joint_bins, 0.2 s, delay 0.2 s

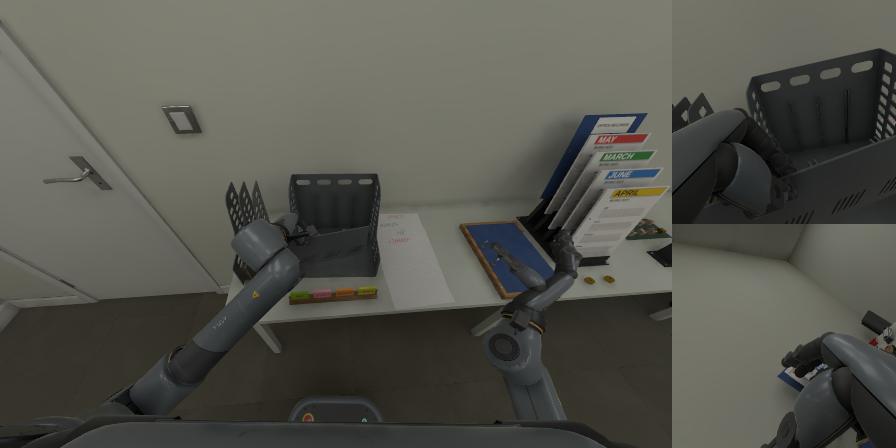R joints -42 13 8 125 -115 -33 -148, 412 -393 374, 99 3 15, -1 -95 30, 96, tips 17 -13 122, 29 106 123, 6 107 125, -18 107 121. L joints 6 26 -35 131 -2 -81 71, 504 84 264, 18 -36 -91, -95 -29 -7, 0, tips 16 -39 123, 24 -52 125, 6 -52 124, -13 -42 57. Torso joints 749. Base. Head 1 48. Camera 129 1 742, 67 1 -74, 1 -100 0

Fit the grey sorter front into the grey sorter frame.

128 128 128 128 128 128 128 255 128 128 128 128 128 128 128 128 128 128 128 128 134 127 126 117 135 136 120 0 129 128 128 128 128 128 128 128 128 128 127 127 128 128 128 128 128 128
